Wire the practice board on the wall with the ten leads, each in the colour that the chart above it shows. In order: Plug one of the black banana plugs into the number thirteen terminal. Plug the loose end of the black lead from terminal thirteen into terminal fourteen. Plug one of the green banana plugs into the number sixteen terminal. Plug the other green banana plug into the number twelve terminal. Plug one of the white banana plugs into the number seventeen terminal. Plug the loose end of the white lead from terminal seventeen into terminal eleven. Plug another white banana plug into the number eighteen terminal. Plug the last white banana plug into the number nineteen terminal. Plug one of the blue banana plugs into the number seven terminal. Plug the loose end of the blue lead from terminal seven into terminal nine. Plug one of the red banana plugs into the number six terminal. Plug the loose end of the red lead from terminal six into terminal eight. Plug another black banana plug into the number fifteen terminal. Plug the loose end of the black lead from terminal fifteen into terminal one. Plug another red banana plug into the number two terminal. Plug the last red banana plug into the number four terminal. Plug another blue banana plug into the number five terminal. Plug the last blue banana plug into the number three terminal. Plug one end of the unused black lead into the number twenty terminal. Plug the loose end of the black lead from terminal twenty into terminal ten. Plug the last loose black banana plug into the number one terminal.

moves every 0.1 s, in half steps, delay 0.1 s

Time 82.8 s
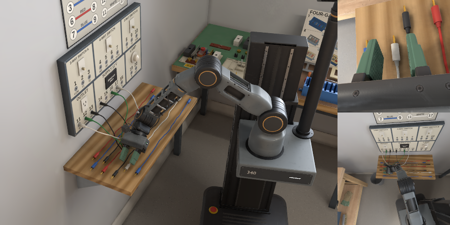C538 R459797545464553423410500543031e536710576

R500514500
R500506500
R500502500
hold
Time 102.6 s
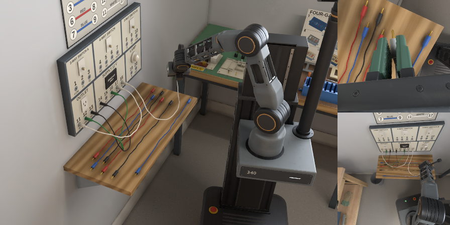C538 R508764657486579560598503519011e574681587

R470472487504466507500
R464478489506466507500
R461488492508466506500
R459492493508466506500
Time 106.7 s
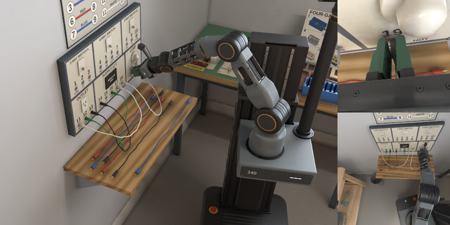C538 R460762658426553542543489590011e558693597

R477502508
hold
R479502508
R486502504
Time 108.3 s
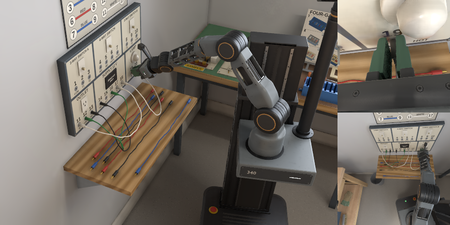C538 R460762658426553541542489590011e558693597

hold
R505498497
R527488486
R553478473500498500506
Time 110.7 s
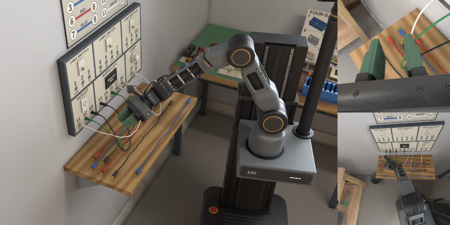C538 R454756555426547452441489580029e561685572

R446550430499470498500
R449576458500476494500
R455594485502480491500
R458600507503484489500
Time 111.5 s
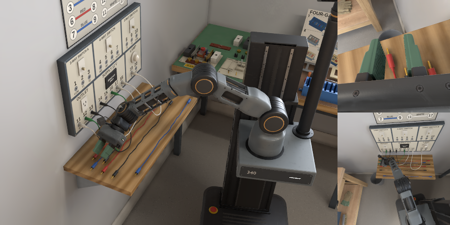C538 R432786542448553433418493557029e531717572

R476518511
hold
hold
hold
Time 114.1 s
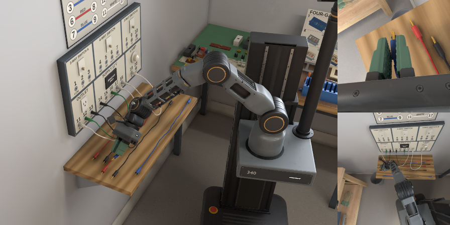C538 R453781543455566440426511567011e544699570

R595466539504524478500
R580464559504528482500
R564462576505532486500
R548462585506534490500
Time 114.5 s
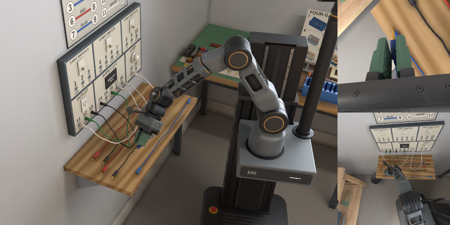C538 R473774551457574449441520579011e562685572

R538462587505536495500
R530460587503538497500
R527456586504538501500
R524446583505536505500
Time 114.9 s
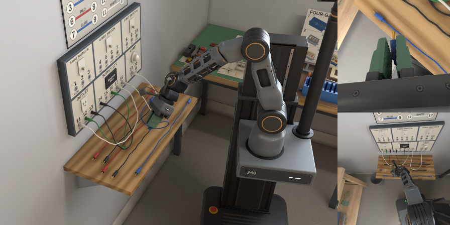C538 R482765569448577464465520592011e576678574

R519438580506536507500
R516430574505534511500
R511422570506534515500
R508416566504534515500
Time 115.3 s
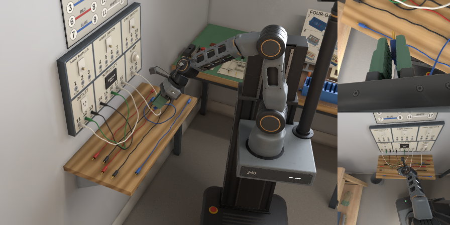C538 R487752586436575481490516598011e590675572

R503414565505532517500
R489414567505530519500
R473416569503530520500
R450430567500526516500
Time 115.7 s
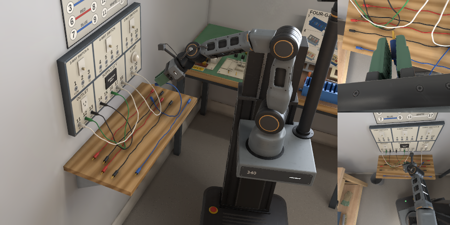C538 R488733601424566501512512599011e600674570

R430442562498524515500
R417458562498522515500
R413472561497520513500
R413490563497518511500
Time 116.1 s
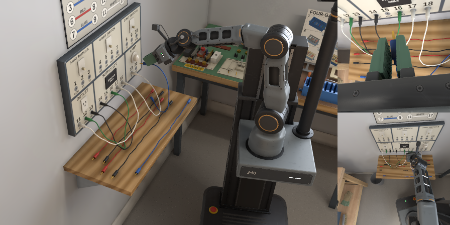C538 R474719615419556514528516595011e590675574

R419508561496516509500
R437514550
R457514534499502502500
R480510518
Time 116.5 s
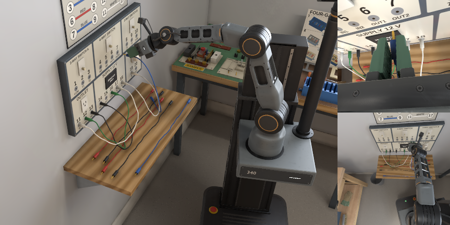C538 R458719628417552522537521591011e574680582

R493506506
R500500500
hold
hold
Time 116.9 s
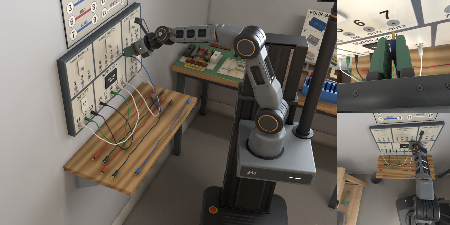C538 R455720631417551522537521591011e571681583

R494500502500506500500
R489498505502512499500
R487498506
R489500505
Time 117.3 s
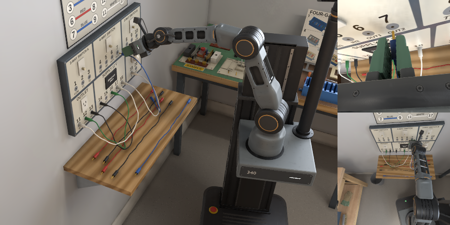C538 R453720631418551526541520589011e570681583

R489500505
R487500506
R491500505
hold
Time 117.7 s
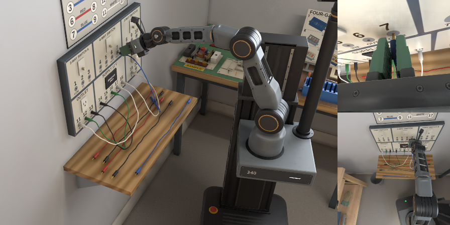C538 R451720633418551526541520589011e568683584

hold
R489500505
R481502507501500502500
R477502508501500504500
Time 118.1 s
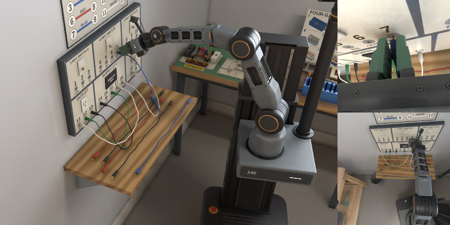C538 R450720633418551526541520589011e567683585

R479502508
R477502508
R479504508501502504500
R477504508
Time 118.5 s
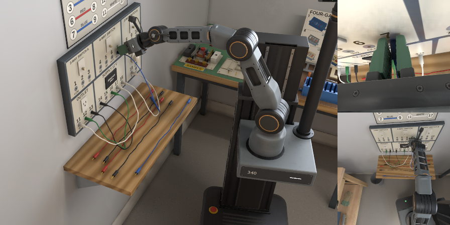C538 R449720634418551526541521589011e565685586

hold
R477504508
hold
R485502506501500504500
R494502502501500502500
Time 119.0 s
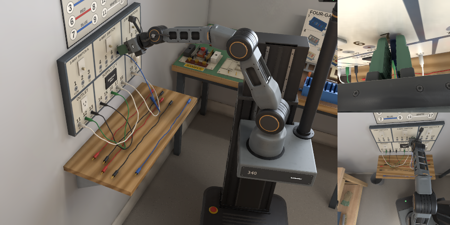C538 R448720634418551526541521589011e565685586

R499502498
R503500497
hold
R503500497499500498500
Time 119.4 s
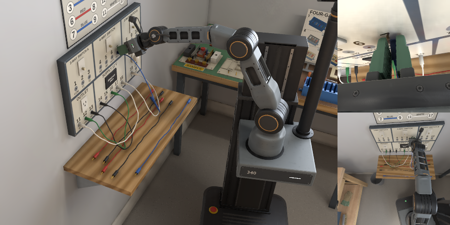C538 R448720634418550526541521589011e566684585

hold
hold
R503500497499500498510
R503500497499500498507
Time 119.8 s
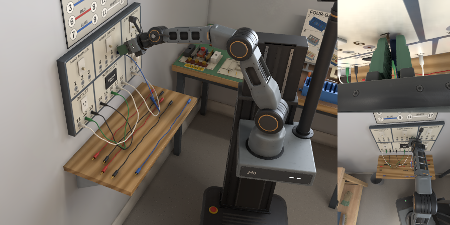C538 R448720634418551527542521589011e566684585

hold
hold
R503498497
R524486489
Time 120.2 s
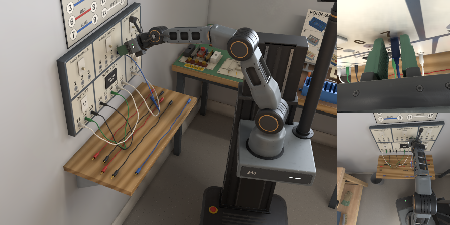C538 R449720633418551527542520589018e566684585

R549474483501500502506
R576484490499506504500
R592506502497512505514
R595528516497518505500
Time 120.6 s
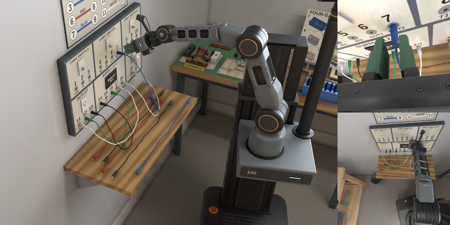C538 R459717631418550528543521588018e575679581

R594542524497522503500
R593548529499524502500
R591550531501524502500
R592552533501526502500
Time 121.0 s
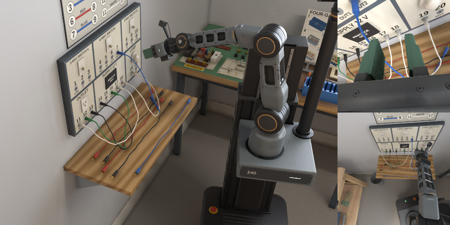C538 R479724635421548539555525580032e589675576

R592554533500528500500
R590560536501528496500
R582568536502530493500
R559582536501528489500
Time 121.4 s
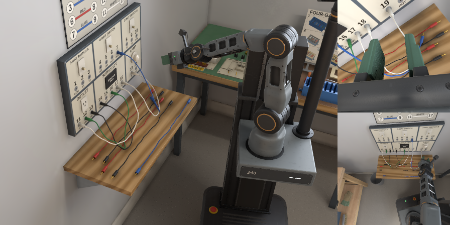C538 R499736642430547554569525568032e596674572

R536596534498524486500
R504602530500518484500
R480600526502514483500
R465596524504512482500
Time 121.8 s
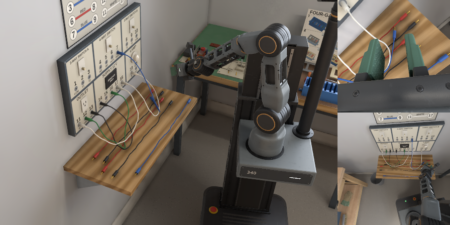C538 R507755649446553565582517554032e588675578

R459592524506512484500
R452588523509512487500
R445580527512510491500
R436568530511508493500
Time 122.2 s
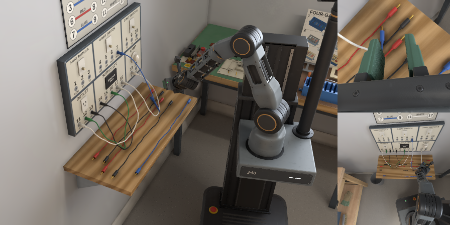C538 R498776654459556572588505546032e567685589

R434556530508506498500
R443542526
R457528518
R475512509
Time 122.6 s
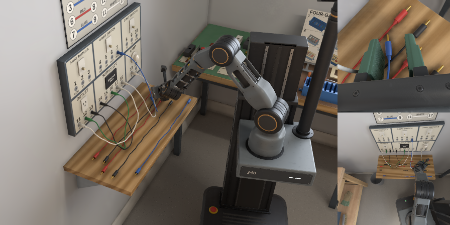C538 R485789661464553577591500542032e551698596

hold
hold
hold
hold
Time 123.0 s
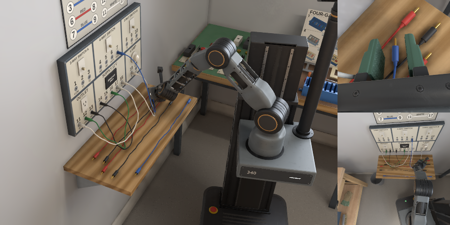C538 R482791662464553577591500542032e549701597

R496518501500512500487
R492536500500520500500
R491538498499514498500
R498528499
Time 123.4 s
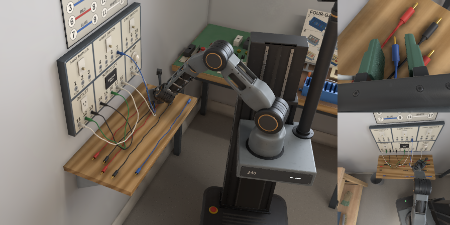C538 R481795662470553579594500535032e546705597

R502520499
R500516500
hold
R500508500
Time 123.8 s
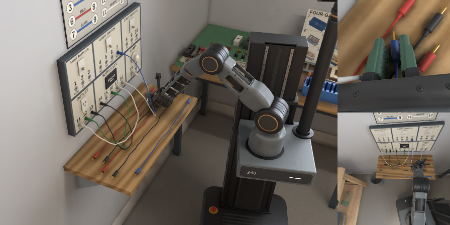C538 R481799662472553580594500533019e543708597

R500508500498500501481
hold
hold
hold
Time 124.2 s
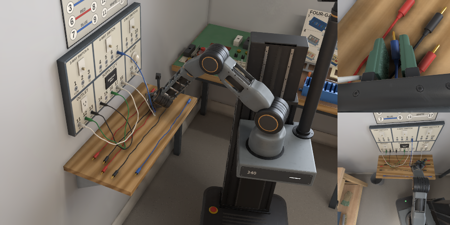C538 R481799662472553580594500533019e543708597

hold
hold
hold
R495508497
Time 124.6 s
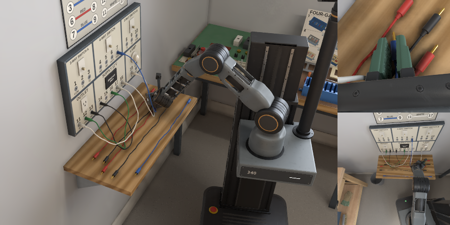C538 R481799662472553580594499533011e543708598

hold
hold
hold
hold
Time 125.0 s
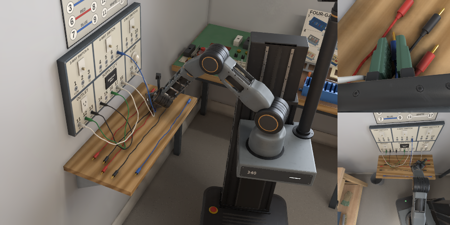C538 R481799662473553580594499533011e543708597

R507484494
R520458488
R542438480494494500500
R562434469489488497500
